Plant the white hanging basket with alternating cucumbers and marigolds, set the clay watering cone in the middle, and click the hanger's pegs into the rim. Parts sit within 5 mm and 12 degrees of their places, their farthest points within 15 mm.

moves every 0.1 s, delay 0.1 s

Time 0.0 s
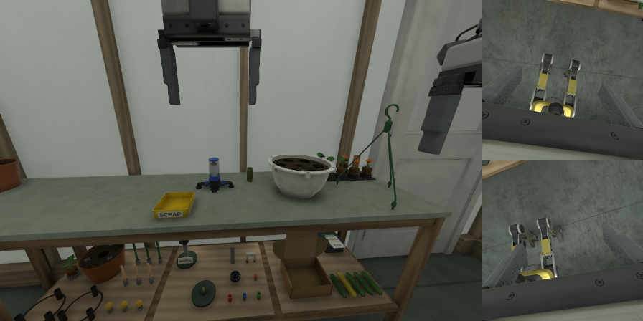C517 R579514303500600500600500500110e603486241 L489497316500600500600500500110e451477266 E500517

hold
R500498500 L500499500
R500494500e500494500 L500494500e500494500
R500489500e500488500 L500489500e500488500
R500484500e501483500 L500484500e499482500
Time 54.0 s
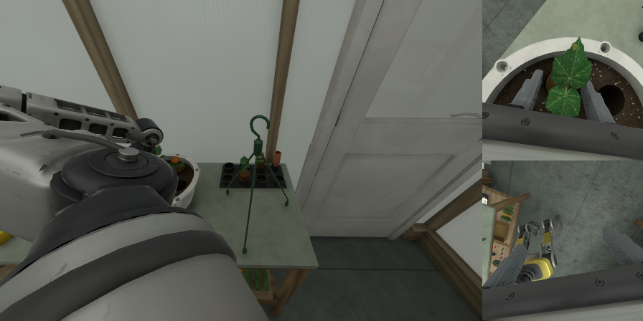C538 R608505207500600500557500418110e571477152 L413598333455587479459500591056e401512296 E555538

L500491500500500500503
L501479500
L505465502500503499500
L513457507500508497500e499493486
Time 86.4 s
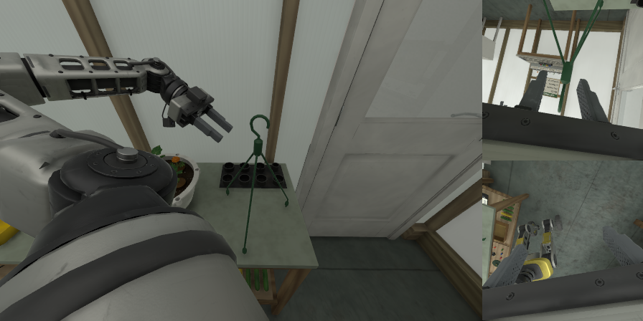C538 R608505207500600500557500418110e571477152 L495549339579553468538500593044e404513303 E555538

L512499500499497498500
hold
L500500500
hold
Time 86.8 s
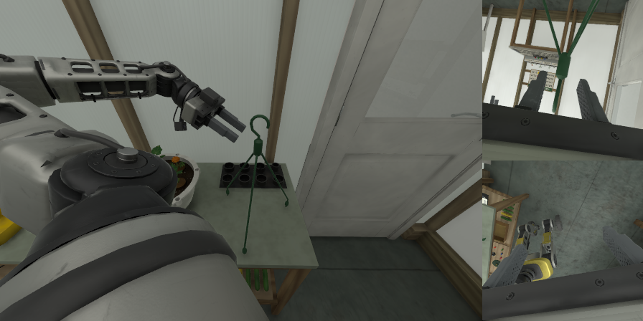C538 R608505207500600500557500418110e571477152 L499549338581550470535500594044e404513304 E555538

L501501500500500500506
L506504498
L512507496
L518511493
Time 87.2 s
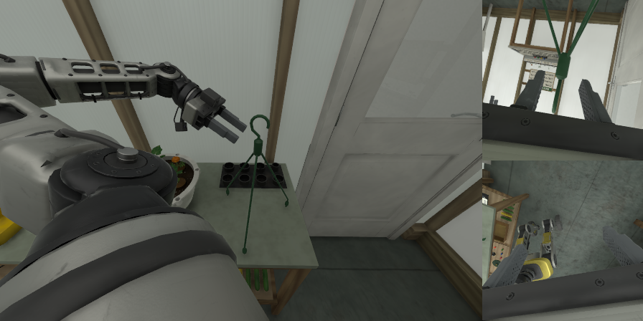C538 R608505207500600500557500418110e571477152 L501550338581550470535500594050e405514306 E555538

L522513492
L523514492
L521513492
L516510494
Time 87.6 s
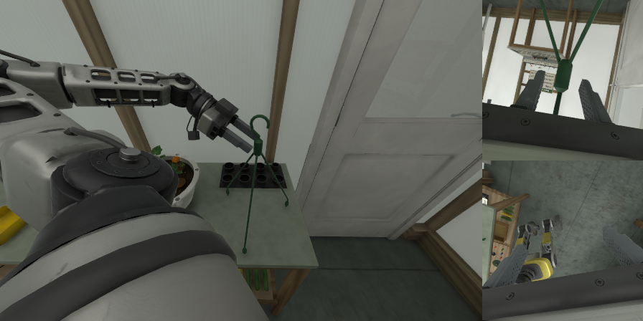C538 R608505207500600500557500418110e571477152 L510555334581550470535500594050e408515312 E555538

L511507496
L506503497
hold
hold
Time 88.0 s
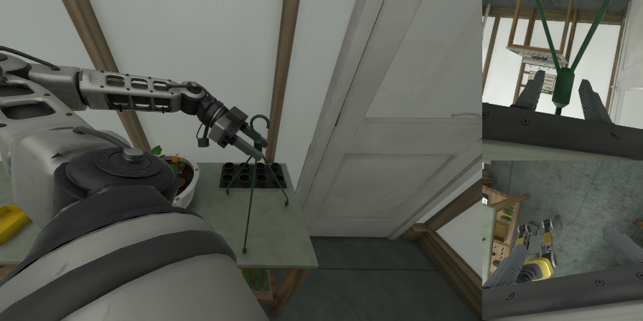C538 R608505207500600500557500418110e571477152 L515558333581550470535500594050e409515314 E555538

hold
L500500501500500500460
L500500501500500500460
L500500500500500500460
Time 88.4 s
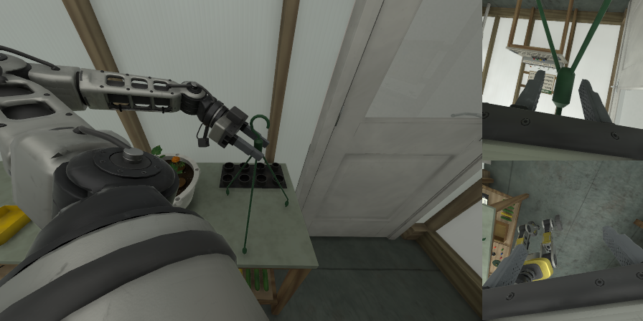C538 R608505207500600500557500418110e571477152 L515558333581550470535500594021e409515314 E555538

L500500499500500500479
hold
hold
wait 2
L500491501
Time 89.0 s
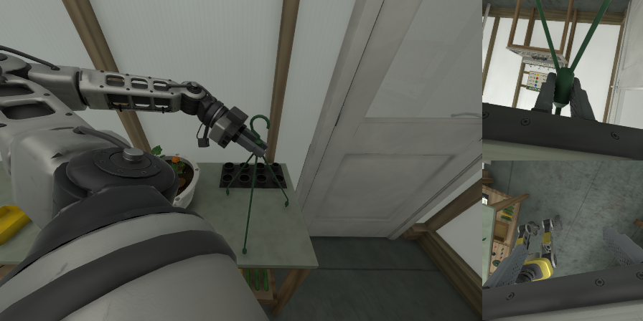C538 R608505207500600500557500418110e571477152 L515558333581550470535500594021e409515314 E555538

L500479501
L500464500
L500453500
L500446504500499499500
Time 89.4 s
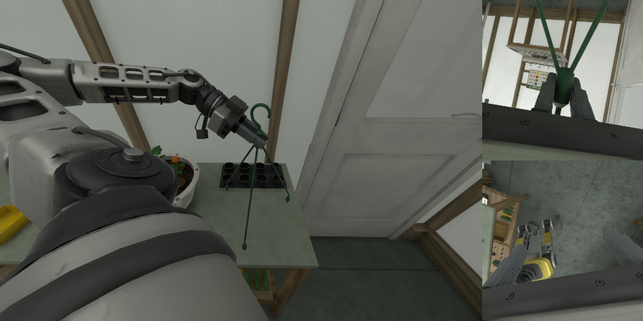C538 R608505207500600500557500418110e571477152 L515546333581550470535500594021e408513312 E555538

L500443509500496499500
L500444517500492500500
L500446525500488500500
L500450534500484499500
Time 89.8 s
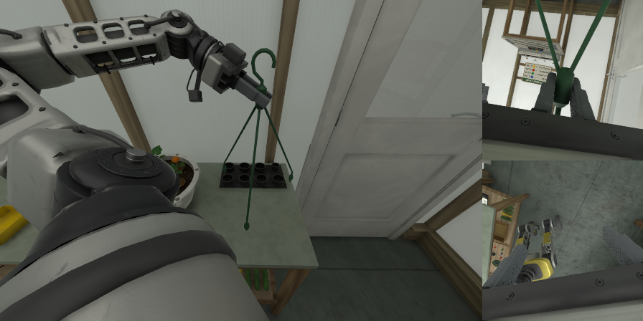C538 R608505207500600500557500418110e571477152 L514522338583551477526500596021e410509312 E555538

L499454540500481499500
L499461542500480499500
L499468540500481499500e511474495
L499477531501486500500
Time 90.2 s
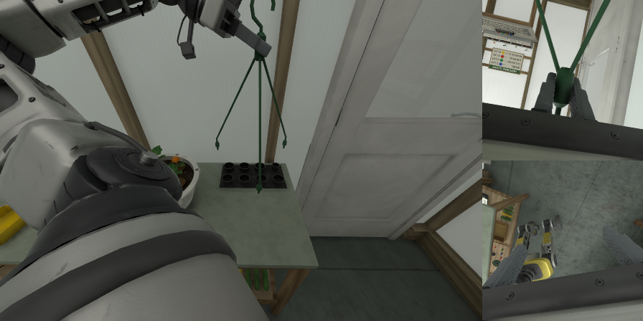C538 R608505207500600500557500418110e571477152 L514504355586550501499500600021e415499311 E555538

L499485519501491500500
L499493509500495500500
L499498503
hold
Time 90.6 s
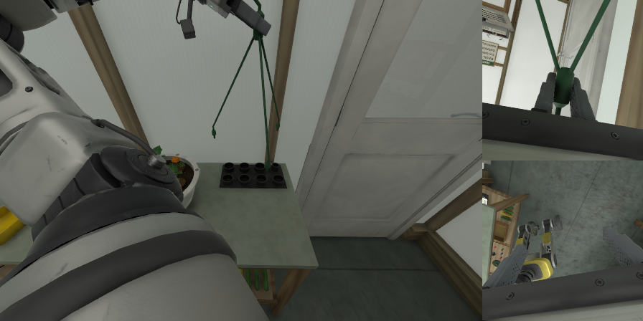C538 R608505207500600500557500418110e571477152 L514498363586551511487500599021e417495311 E555538

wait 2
B500500501
B500500507
B500500519
B500500533
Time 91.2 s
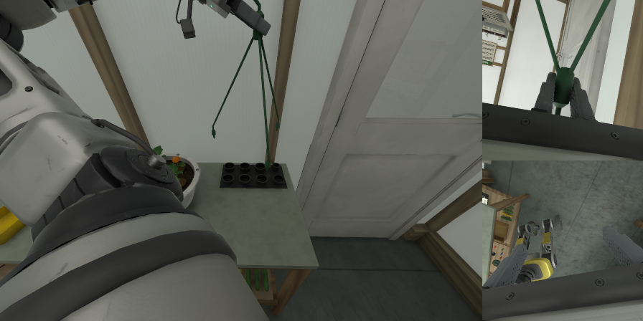C538 R608505207500600500557500418110e572477153 L514498363586550511487500599021e415495310 E555538

R500500501 B500500546
L499500500 B500500557
R500500501 L498500500 B500500565
B500500570
